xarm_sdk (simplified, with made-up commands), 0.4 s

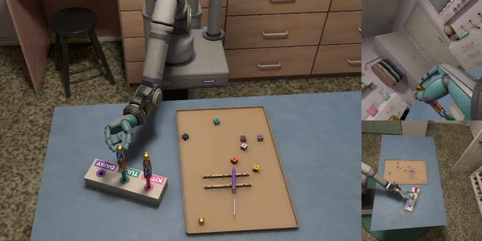R 626 -185 1019, 99 13 -3, 14 -99 1, 8, tips 12 25 104, 13 54 105, 5 37 54. Base. Camera 1356 -87 1852, -70 6 -71, 8 100 0
arm.set_servo_cartesian([626.4, -185.4, 1019.5, 160.2, -88.1, 27.6])
arm.set_gripper_position(83)
arm.move_thumb(11.5, 25.1, 103.9)
arm.move_index(12.9, 54.5, 105.1)
arm.move_middle(5.4, 36.7, 53.7)
base.move(0.0, 0.0, 0.0)

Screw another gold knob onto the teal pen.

arm.set_servo_cartesian([625.0, -188.6, 1015.4, 180.6, -87.3, 53.3])
arm.set_gripper_position(105)
arm.move_thumb(12.5, 23.1, 103.9)
arm.move_index(12.9, 55.5, 105.1)
arm.move_middle(5.4, 36.5, 61.3)
